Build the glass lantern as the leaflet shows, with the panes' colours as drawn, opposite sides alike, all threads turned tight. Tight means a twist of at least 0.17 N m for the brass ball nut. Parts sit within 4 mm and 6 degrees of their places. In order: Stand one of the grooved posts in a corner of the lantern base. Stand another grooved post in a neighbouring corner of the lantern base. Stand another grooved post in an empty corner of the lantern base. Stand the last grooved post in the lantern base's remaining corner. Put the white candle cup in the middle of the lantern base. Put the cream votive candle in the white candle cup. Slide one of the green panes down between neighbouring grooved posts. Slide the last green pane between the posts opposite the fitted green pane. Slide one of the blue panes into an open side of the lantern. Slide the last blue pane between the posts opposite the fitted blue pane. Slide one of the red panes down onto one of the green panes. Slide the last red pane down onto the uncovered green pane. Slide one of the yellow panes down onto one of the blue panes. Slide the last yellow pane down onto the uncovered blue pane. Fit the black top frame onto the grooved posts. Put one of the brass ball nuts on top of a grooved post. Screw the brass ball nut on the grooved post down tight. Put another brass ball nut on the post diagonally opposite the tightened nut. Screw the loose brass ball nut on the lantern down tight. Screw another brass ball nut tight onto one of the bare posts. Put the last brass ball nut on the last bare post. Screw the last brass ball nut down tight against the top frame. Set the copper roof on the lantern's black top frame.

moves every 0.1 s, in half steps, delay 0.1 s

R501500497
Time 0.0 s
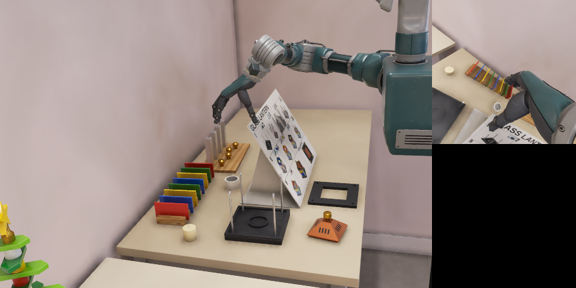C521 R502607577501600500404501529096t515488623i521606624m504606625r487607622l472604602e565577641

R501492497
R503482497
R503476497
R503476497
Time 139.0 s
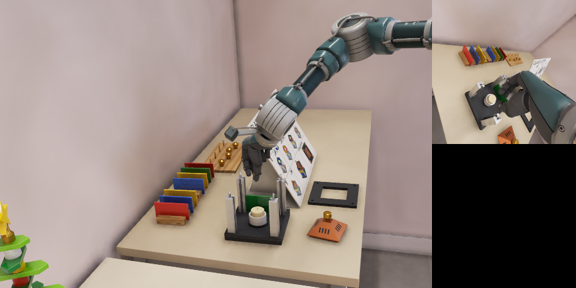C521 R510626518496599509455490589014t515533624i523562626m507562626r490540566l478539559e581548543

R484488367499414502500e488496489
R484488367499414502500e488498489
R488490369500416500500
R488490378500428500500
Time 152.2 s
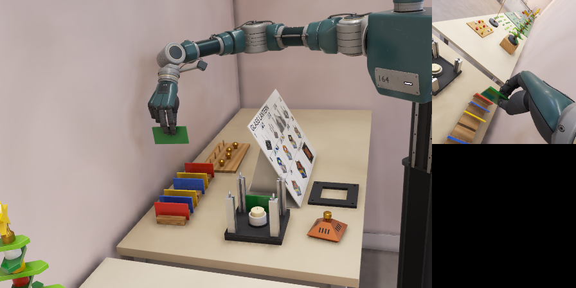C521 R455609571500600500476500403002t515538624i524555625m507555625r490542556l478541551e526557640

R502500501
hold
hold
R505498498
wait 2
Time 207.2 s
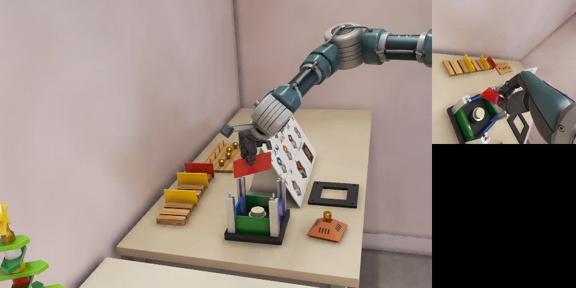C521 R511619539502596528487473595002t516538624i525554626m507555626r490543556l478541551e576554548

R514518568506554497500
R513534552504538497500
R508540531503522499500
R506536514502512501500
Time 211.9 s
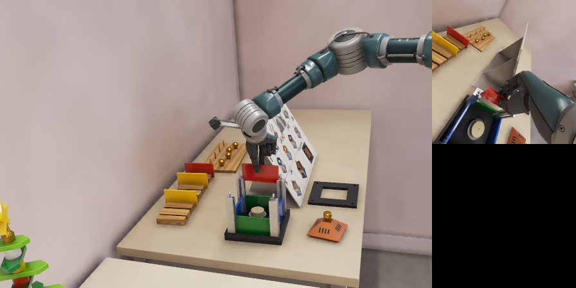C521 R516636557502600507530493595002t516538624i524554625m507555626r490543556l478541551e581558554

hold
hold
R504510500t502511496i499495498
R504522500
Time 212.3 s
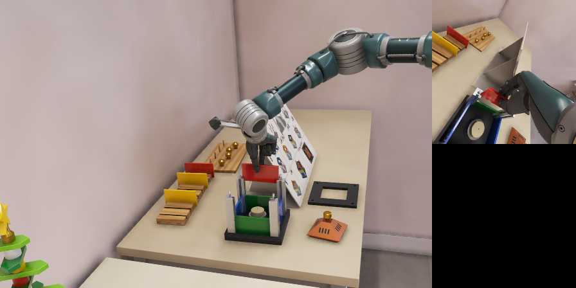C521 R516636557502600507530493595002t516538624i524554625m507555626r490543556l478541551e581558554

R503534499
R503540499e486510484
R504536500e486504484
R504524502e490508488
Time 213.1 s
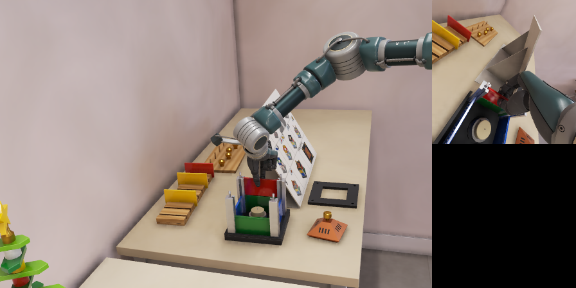C521 R516648557502600507530493595001t516538624i525554625m507554625r490543556l478541551e578561550

hold
Rt501508498i499496499m499496499
Rt501503499i500499499m500499499
Rt500499500i500501500m500501500
Rt500499500i500502500m500502500
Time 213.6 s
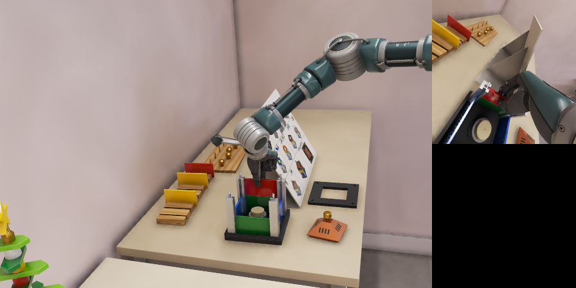C521 R516648557502600507530493595004t516536624i525555625m507555625r490543556l478541551e578561550

R503500499t500499500i500502500m500502500
Rt500498500i500503500m500503500
Rt500495500i500507500m500507500r500499501l500499501
Rt500493500i500508500m500507500r500500503
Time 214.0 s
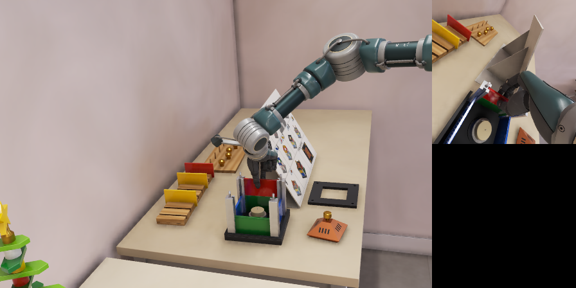C521 R516649557502600507530493595011t516533624i525559625m507559625r490543556l478541551e578561550

Rt499495500i499505500r500499505l501498505
Rt499499500i499502500r500497505l501499504
Rr500498505
Rr500499504l500500502
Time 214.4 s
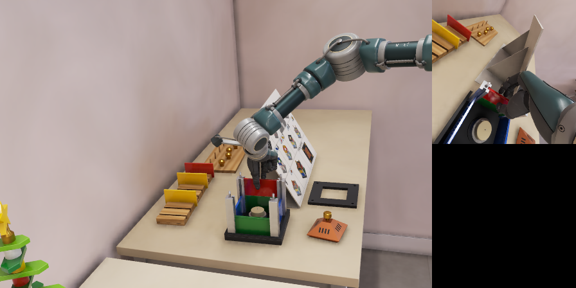C521 R516649557502600507530493595020t515529624i524564625m507564625r490541562l478539555e578561550

Rr500500502
Rr500500502l500500502
Rr500500502
Rl501500502
hold
R503488499
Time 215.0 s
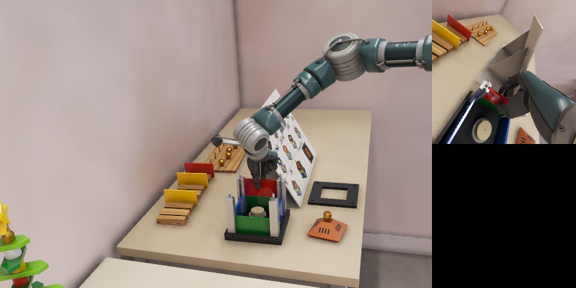C521 R516649557502600507530493595019t515530624i524564625m507564625r490540566l479539559e578561550

R504470500l500500501
R505450498t500502500m500499500
R505436496500498500500t501507499i500498500m499497499r500500498l500500499
R502434483500486500500t500501500i500499500m500499500r500500499l501500500
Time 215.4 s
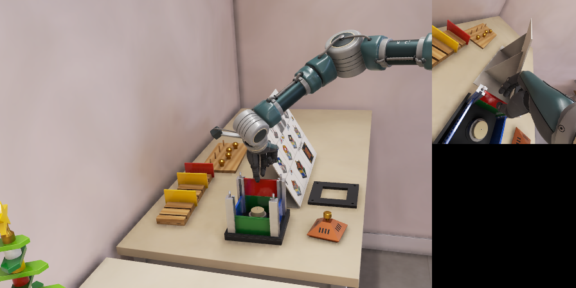C521 R516639557502600507529493595016t515532624i524564625m506563625r490540566l479539559e580558554

R499444463500470500500t500504498i500497499m500497499l500500499
R496454439500448500500t499498500i500499500m500499500r500500501l500500501
R495462419500426500500
R493470406500412500500t500498501
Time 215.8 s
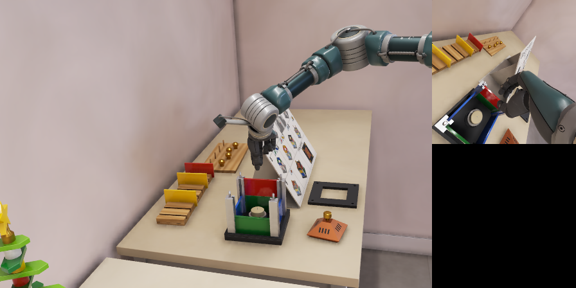C521 R515629545500600507493493600014t515533624i524562625m506561625r490540566l479539559e585556558

R493476401502406501500
R493482397501404503500
R493484397499402502500
R494486400500408500500
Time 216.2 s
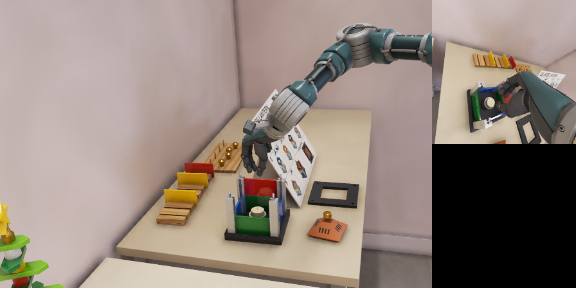C521 R512625523495600505430493571014t515532624i524562625m506561625r490540566l479539560e588556561

R494488404500418500500e503494506
R493490418497438501500e495494497
R496492439497466501500e487496491
R499496463498488499500e488500489
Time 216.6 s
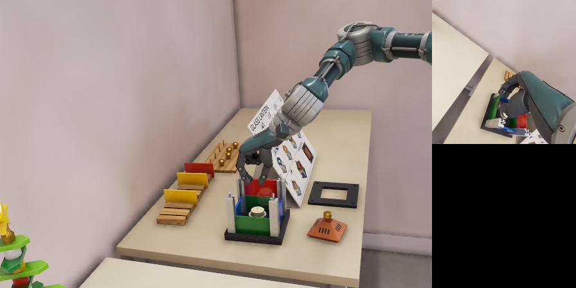C521 R511623506494600503406493533014t515532624i524562625m506561625r490540566l479539560e587555560

Re493500496
hold
R504498502499500502500
hold
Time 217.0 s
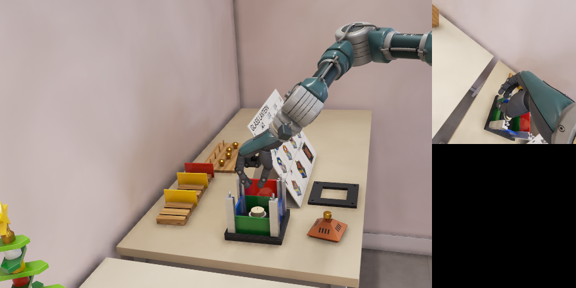C521 R510623504494600502405493532014t515532624i524562625m506561625r490540566l479539560e587555560

hold
B500499500
B500496500
B499491500
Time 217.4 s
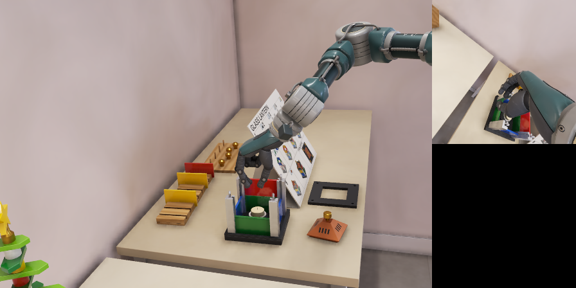C521 R510623504494600502405493532014t515532624i524562625m506561625r490540566l479539560e587555560

B499485500
B498481500
B498477500
B498473500
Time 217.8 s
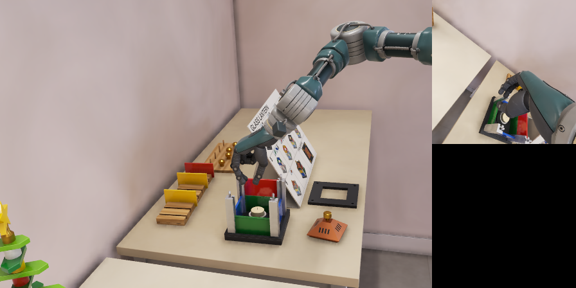C521 R507623510494600502405493532014t515532624i524562625m506561625r490540566l479539560e584555565

B498468500
B497465500
B497462500
B497459500
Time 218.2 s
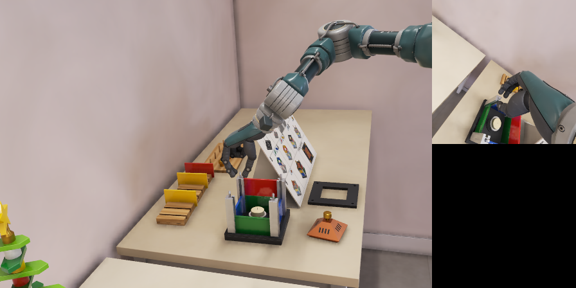C521 R501623523494600502405493532014t515532624i524562625m506561625r490540566l479539560e578555576

R504498497 B496457500
B496455500
B496453499
B496452499
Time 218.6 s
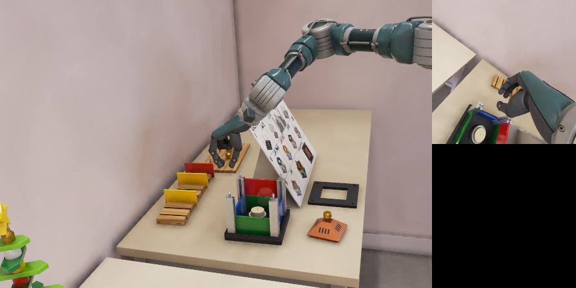C521 R492623542494600502405493532014t515532624i524562625m506561625r490540566l479539560e568555597

B496451500
B496451500
B496451500
B496452500
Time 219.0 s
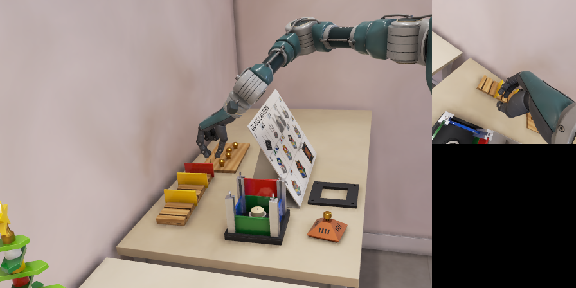C521 R482623561494600502405493532014t515532624i524562625m506561625r490540566l479539560e559555616

B497453500
B497455500
B497457500
B496460500
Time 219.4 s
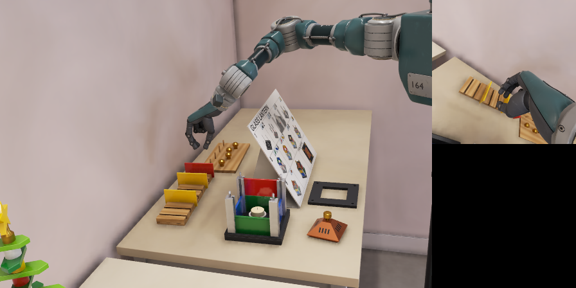C521 R473623578494600502405493532014t515532624i524562625m506561625r490540566l479539560e550555633

B497463500
B497466500
B498470500
B498474500
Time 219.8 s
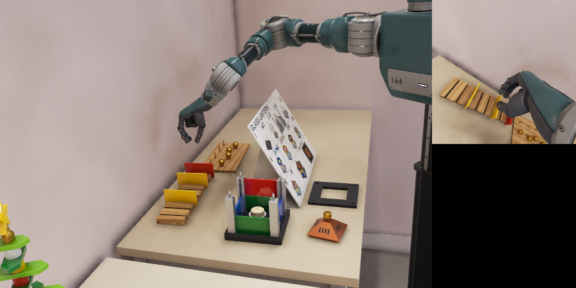C521 R467623591494600502405493532014t515532624i524562625m506561625r490540566l479539560e543555647

B498478500
B498482500
B499487500
B500492500
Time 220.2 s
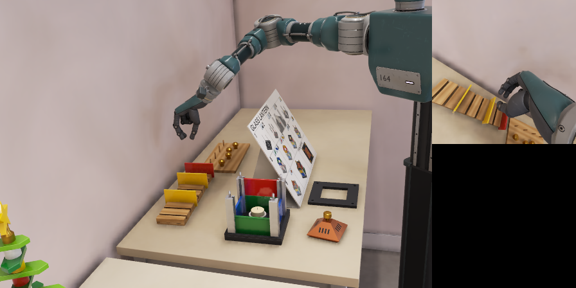C521 R463623599494600502405493532014t515532624i524562625m506561625r490540566l479539560e539555654

hold
hold
hold
hold
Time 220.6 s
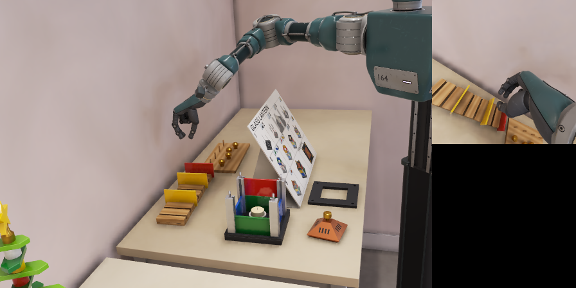C521 R463623599494600502405493532014t515532624i524562625m506561625r490540566l479539560e539555655

hold
hold
hold
hold
R505508512500490500500
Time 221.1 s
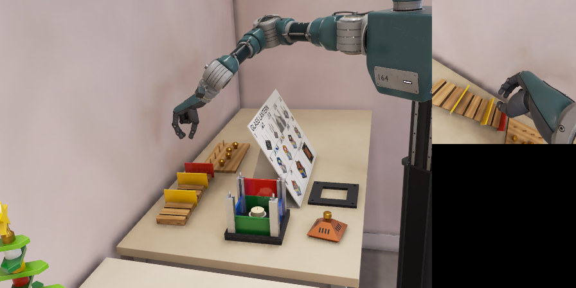C521 R463623599494600502405493532014t515532624i524562625m506561625r490540566l479539560e539555655

R508518524500478500500
R511524535500460500500
R510526537499446497500
R509526534499442497500
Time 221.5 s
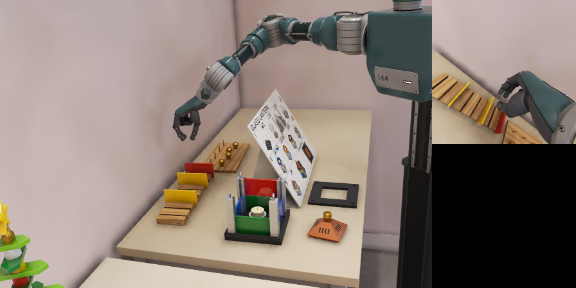C521 R464627605494600501401494511014t515532624i524562625m506561625r490540566l479539560e547555661

R508524529501442498500
R508522529500444500500
R508520529500446500500
R508518529500452500500
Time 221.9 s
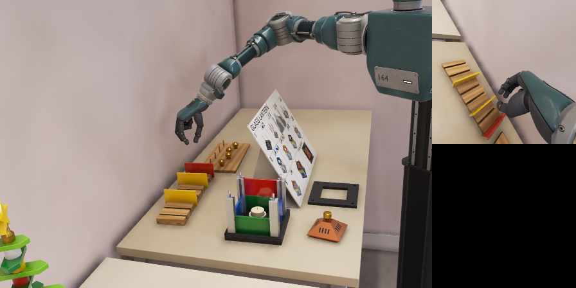C521 R465633611497600499405497470014t515532624i524562625m506561625r490540566l479539560e553554664

R506516523500454500500
R506516523503456499500
R507518522503456499500
R509520523501452498500
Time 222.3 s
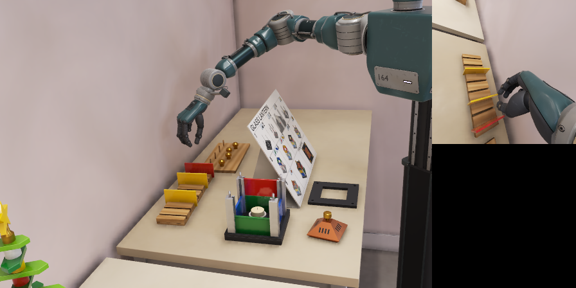C521 R466637617498600499420498440014t515532624i524562625m506561625r490540566l479539560e553554664

R509520525501446498500
R509520527502444501500
R509522527502444501500
R509524530503446499500
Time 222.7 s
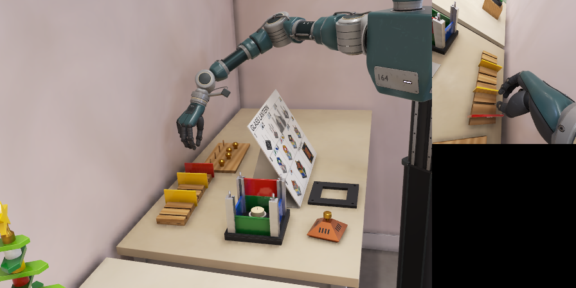C521 R467642623499600500448499414014t515532624i524562625m506561625r490540566l479539560e547556661

R508522529500454500500
R510522528500470500500
R510516521502484501500
R506506510
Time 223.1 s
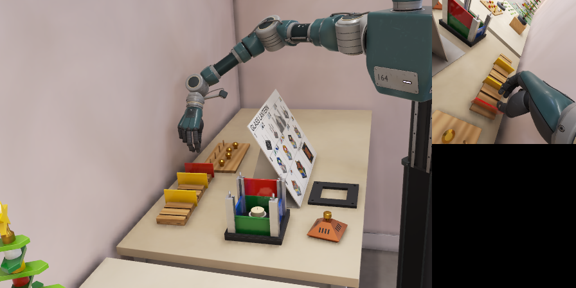C521 R468647629500600499473499404014t515532624i524562625m506561625r490540566l479539560e542557657

hold
R503498499500500500500
hold
hold
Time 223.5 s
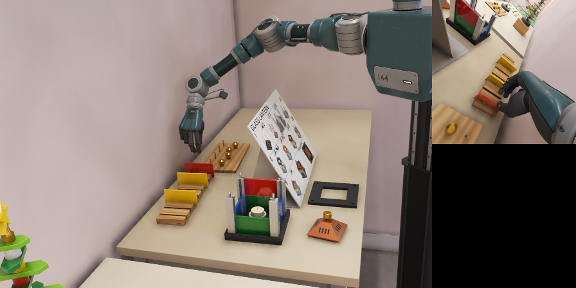C521 R468648630500600500476500403014t515532624i524562625m506561625r490540566l479539560e541558656

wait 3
R505496498
hold
R504496497
R504498497
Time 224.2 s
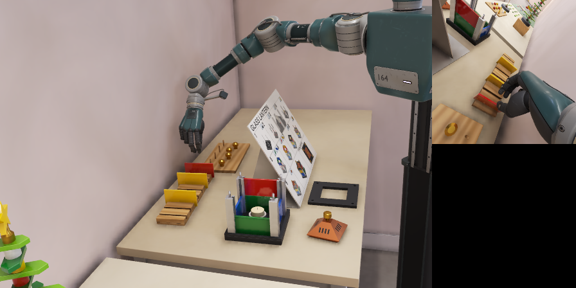C521 R468648630500600500476500403014t515532624i524562625m506561625r490540566l479539560e541558656

hold
R504502497
R505518498
R506538497
R506556497501500498500
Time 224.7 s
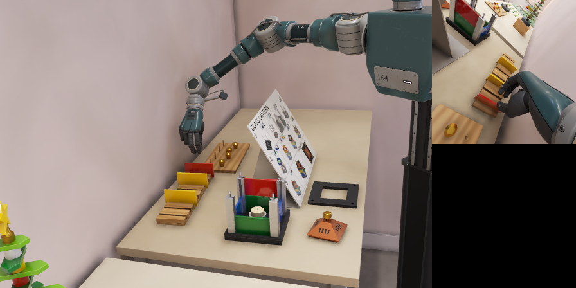C521 R469651630500600500476500403014t515532624i524562625m506561625r490540566l479539560e540559655

R506564497
R505554496e481538476
R505538498
R506518501
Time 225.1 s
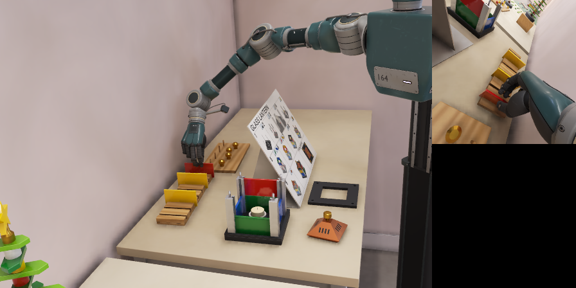C521 R469663629501600500476500403014t515532624i524562625m506561625r490540566l479539560e536565651

hold
hold
hold
R503498499t500502500i500498500m500498500
Rt500505500i500495500m500496500
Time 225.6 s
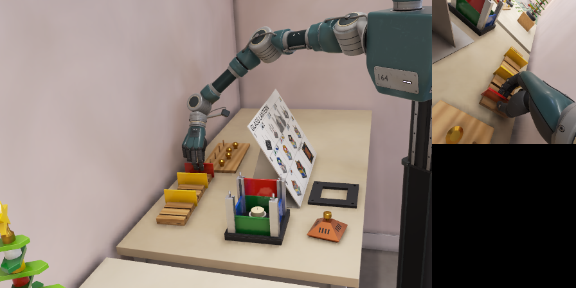C521 R469664629501600500476500403014t515532624i524562625m506561625r490540566l479539560e536565650

Rm500496500
Rt500504500i500495500m500496500
Rt500504500i500495500m500496500
Rt500502500i500495500m500496500
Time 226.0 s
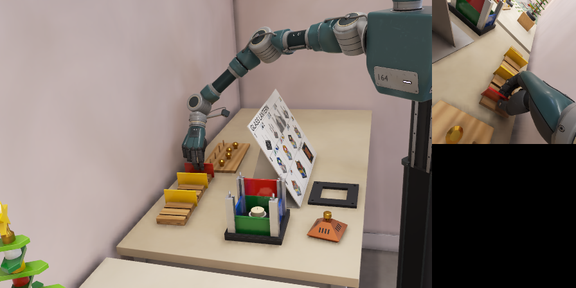C521 R469665630501600500476500403005t515537624i524556626m506556625r490540566l479539560e536566650

Ri500499499m500500499
Rt501507498i499498499m500499499r500500499l500500499
Rt501512496i499496498m500497498r500500497l501500497
hold
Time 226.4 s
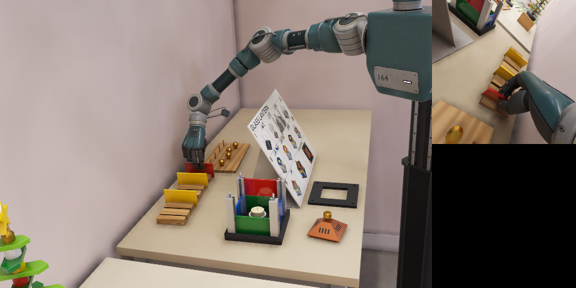C521 R469664630501600500476500403003t515538625i524555626m506556625r490540565l478539559e536566650

Ri498494498m500495498r500500497l501500497
Ri498494498r500500497
Rr500500497l500500498
Rm499495498r500500497l500500498
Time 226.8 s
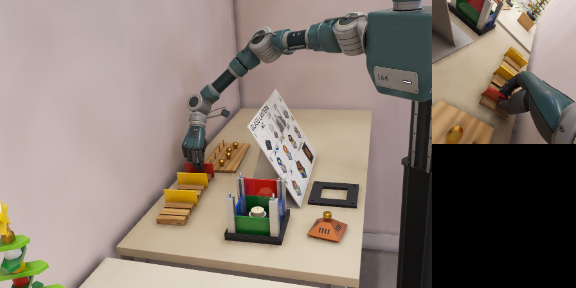C521 R469665629501600500476500403002t515538624i524555626m507555625r490540561l479539556e536566650

hold
R503494499r500501497l500501498
R503480499
R504460497
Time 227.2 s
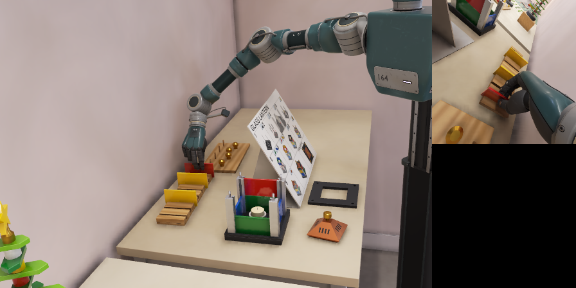C521 R469664630501600500476500403002t515538624i524555626m506555625r490540559l479540553e536565650

R504444488r499501499l500501498
R505438473499500502500
R504438445497500501500
R503440420495500502500r500501499l500501500
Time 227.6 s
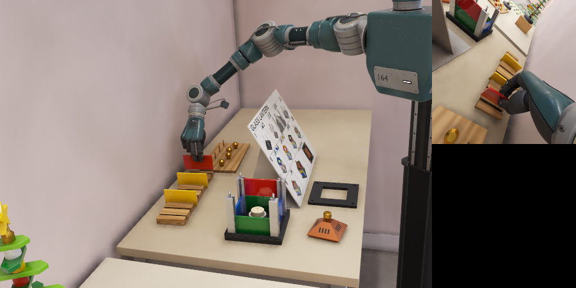C521 R469653626500600500476500403002t515538624i523555626m506555625r490542557l478541551e541559656

R502444397494500503500
R504448385491502504500
R506452379491502504500
R509454378490500506500
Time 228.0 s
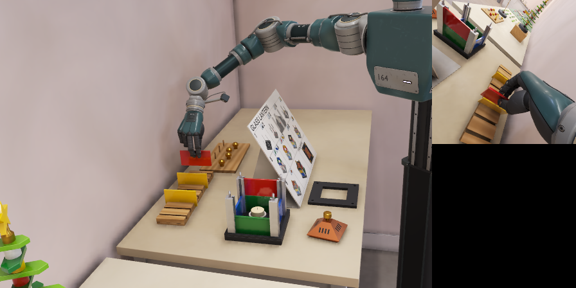C521 R469643607498600496475495403002t515538624i523555626m506555625r490542556l478542551e541558656

R517458380490500506500
R525458382490500506500
R539458387491500504500
R547456392491502504500
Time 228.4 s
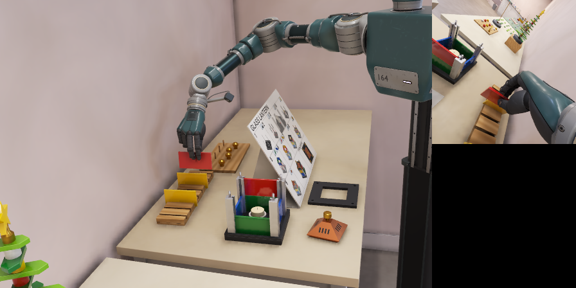C521 R472633578493599488476487404002t515538624i523555626m506555625r490542556l478542551e538558654

R558456397490502506500
R570458401490500506500
R582460407489500503500
R589462411489502503500
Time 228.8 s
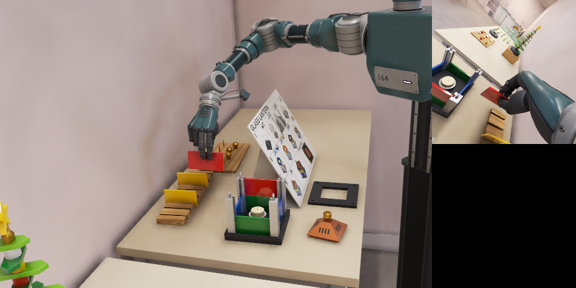C521 R484625556489598482476480405002t515538624i523555626m506555625r490542556l478542551e537557653

R593468417491502504500
R591474421491500504500e481498484
R582488430492500503500e478504477
R570504439495500502500
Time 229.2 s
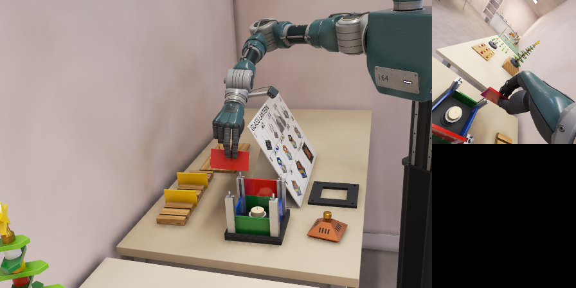C521 R503618539486596475476473407002t515538624i523555626m506555625r490542556l478542551e533558649

R556526453497500501500
R541538465496502503500
R524542479
R513536493
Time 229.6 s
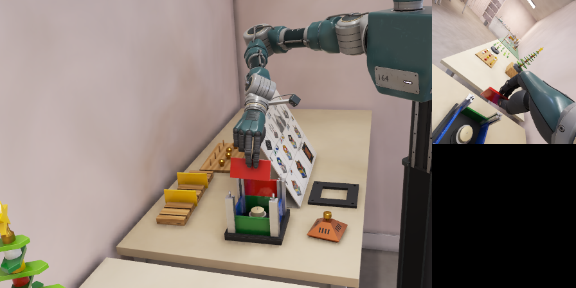C521 R513624529485595473476470408002t515538624i523555626m506555625r490542556l478542551e529564644

R505522498
hold
hold
hold
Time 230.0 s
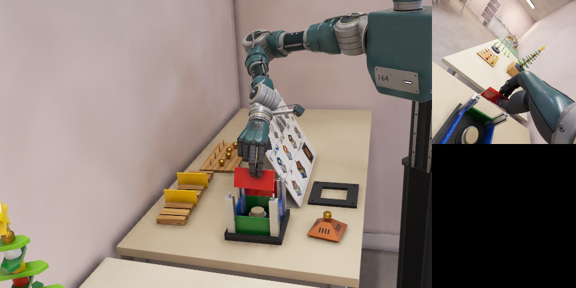C521 R513628529485595473475470408002t515538624i523555626m506555625r490542556l478542551e529566643

R503498499
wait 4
R503500499
hold
R503500499
hold
hold
R496510498494500503500
R491520500488500505500
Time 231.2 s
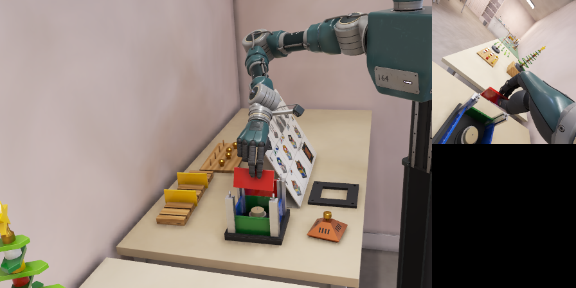C521 R513629529484595472476469408002t515538624i523555626m506555625r490542556l478542551e529566643

R493524501491500504500
R499522502
R503516499
R503510499
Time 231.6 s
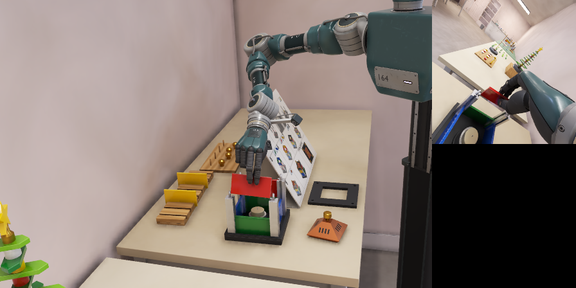C521 R511634529482593468476464410002t515538624i523555626m506555625r490542556l478542551e530570644

hold
R504502505500498500500
R504500505500496500500
R504502505498496499500
